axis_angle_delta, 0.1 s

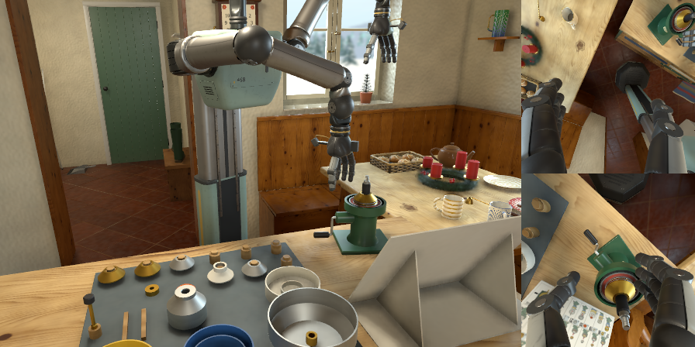R 521 32 211, 2 1 -100, -33 94 0, 84, tips 0 -52 145, 23 48 147, 0 49 147, -23 48 147. L 364 429 567, 0 0 -100, 0 -100 0, 126, tips 0 76 145, 23 -74 147, 0 -74 147, -23 -74 147. Base. Camera 1231 -857 607, -74 60 -31, 63 77 -2

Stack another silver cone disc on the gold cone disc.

right position: -4.2 -3.1 -1.7; rotation: -0.13 0.99 0.05 0.5; gripper: 8.3; thumb: 0.0 0.1 0.0; index: 0.0 0.1 0.0; middle: 0.0 0.0 0.0; ring: 0.0 0.1 0.0
left position: 0.0 0.1 -0.1; rotation: 0.98 0.18 0.07 0.1
base: 0.0 0.0 0.0
